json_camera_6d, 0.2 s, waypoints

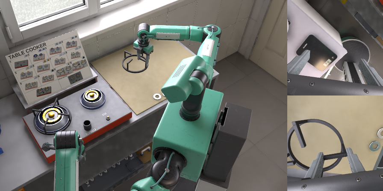R -3 -218 1864, -2 67 75, 82 44 -37, 50. L -267 294 1205, -3 66 75, 36 -69 63, 110. Base. Camera 1428, 3 -66 -75
{"right": {"position": [-0.003, -0.218, 1.864], "rotation": [0.569, -0.605, 0.557, 0.822, 0.436, -0.366], "gripper": 0.050}, "left": {"position": [-0.267, 0.294, 1.205], "rotation": [-0.933, -0.287, 0.218, 0.359, -0.690, 0.628], "gripper": 0.110}, "base": [0.000, 0.000, 0.000]}

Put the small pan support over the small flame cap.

{"right": {"position": [-0.026, -0.192, 1.826], "rotation": [0.518, -0.631, 0.577, 0.855, 0.397, -0.332], "gripper": 0.040}, "left": {"position": [-0.267, 0.294, 1.205], "rotation": [-0.933, -0.287, 0.218, 0.359, -0.691, 0.627], "gripper": 0.110}, "base": [0.000, 0.000, 0.000]}
